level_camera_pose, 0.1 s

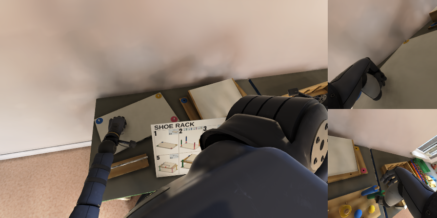R 566 557 358, 0 100 0, 51 1 86, 42, tips 15 18 124, 21 75 125, 4 76 125, -12 76 122, -28 78 109. L -219 725 380, 1 88 47, -2 47 -88, 0, tips 21 -44 80, 18 -48 125, 6 -43 74, -10 -40 66, -22 -38 60. Base. Head -40 56. Camera 767, 0 83 55, 100 0 0
R641639339500600500551501586042t500500500i500500500m500500500r500500500l500500500 L445681345501588547498547412000t500500500i500500500m500500500r500500500l500500500 B500500500 E500500

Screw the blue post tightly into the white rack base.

R641643341500600500551499586043 Lt501499500i500499500r500501500
